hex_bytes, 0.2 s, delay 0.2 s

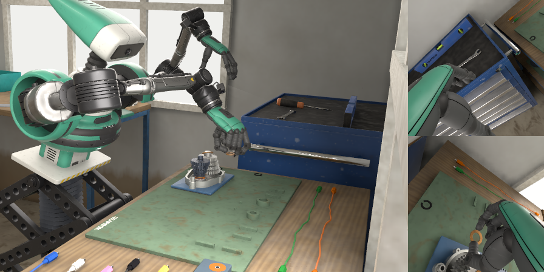R 89 338 1216, 0 100 1, 87 0 -50, 11, tips 18 28 107, 18 65 108, 6 44 65, -10 41 58, -22 41 53. L 49 156 1608, 0 100 0, -92 0 39, 96, tips 15 12 123, 21 -106 124, 4 -106 125, -13 -107 122, -28 -104 102. Base. Camera 422, 1 23 97, 100 -5 0

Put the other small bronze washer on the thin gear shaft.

6797647D1800800800FFF800800800800800800800800800800800800800800800800800800800800800000800800800800800800800800800800800800800800800800800800
